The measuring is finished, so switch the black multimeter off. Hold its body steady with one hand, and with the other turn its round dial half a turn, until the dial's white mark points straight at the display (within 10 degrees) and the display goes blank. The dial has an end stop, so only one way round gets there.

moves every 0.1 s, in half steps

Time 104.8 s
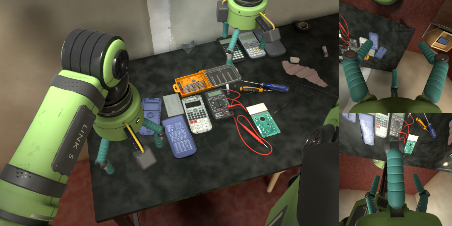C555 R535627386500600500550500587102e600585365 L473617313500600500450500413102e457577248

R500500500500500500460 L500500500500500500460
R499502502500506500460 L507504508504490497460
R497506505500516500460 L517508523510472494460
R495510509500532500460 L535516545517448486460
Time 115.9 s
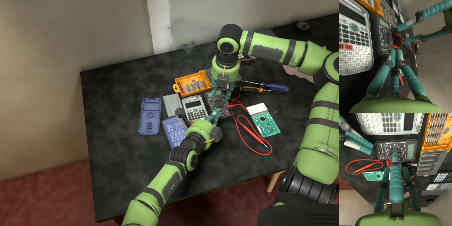C555 R532688401500600500430500571039e595636371 L526694383548526584513404523002e470660274

R500408500500500500540 L461420430500500500540
R500428500500500500540 L465434437500500500540
R500452500 L475454451500500500540
R500472500 L484472468500500500540
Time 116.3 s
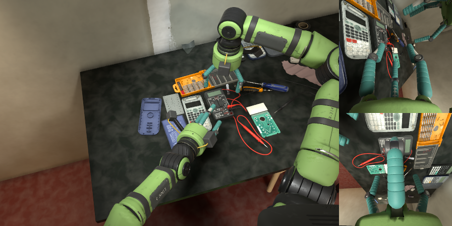C555 R532675401499600500430499571102e594629369 L520682372548526584513403523061e463642267

R500486500 L492486482500500500540
L498494492500502500533
R500498500
hold
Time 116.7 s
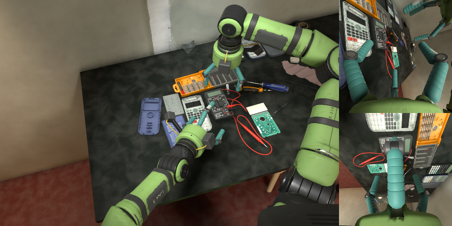C555 R532674401500600500430500571102e593628369 L519681371548526584513403523102e462640265

hold
L500500500
hold
hold
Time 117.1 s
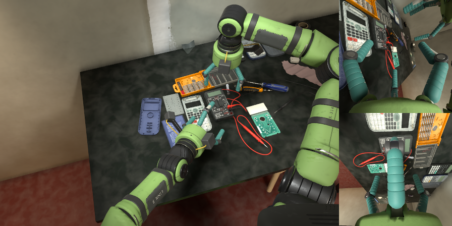C555 R532674401500600500430500571102e593628369 L519681371548526583513403523102e462641265

hold
hold
hold
hold
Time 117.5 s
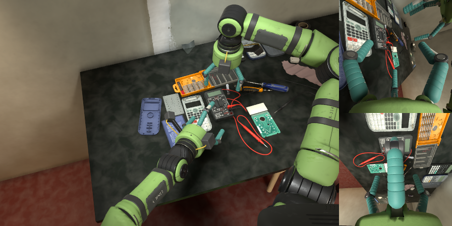C555 R532674401500600500430500571102e593628369 L519681371548526583513403523102e462641265

done
